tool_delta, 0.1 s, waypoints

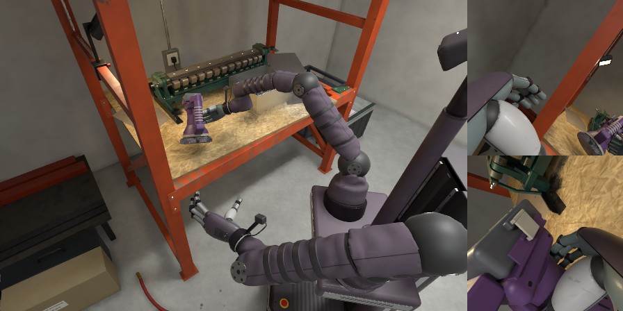R -196 739 1082, -89 0 -45, -35 64 69, 83, tips 12 -7 141, 20 89 140, 4 93 140, -13 96 136, -28 90 121. L -52 655 505, -8 26 96, 98 21 2, 114, tips 15 24 137, 21 -109 141, 4 -109 140, -13 -110 136, -28 -111 118. Camera 922, -1 68 73, 100 1 0

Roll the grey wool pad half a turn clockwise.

R495489494493510526485t504534501i501478497m501488499r500493500l500498500 L482487592491496503500
